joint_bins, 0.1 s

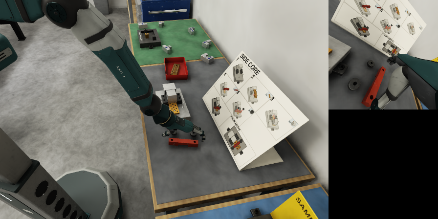R joints 78 85 71 -16 4, 211 -625 46, 5 -4 -100, 16 -99 4, 96, tips 15 -32 111, 21 124 111, 4 125 113. Torso joints 936. Base. Camera -272 -675 710, 67 18 -72, 26 -97 0

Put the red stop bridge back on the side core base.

128 133 121 133 127 255 128 128 128 128 128 128 128 128 128 128 128 128 128
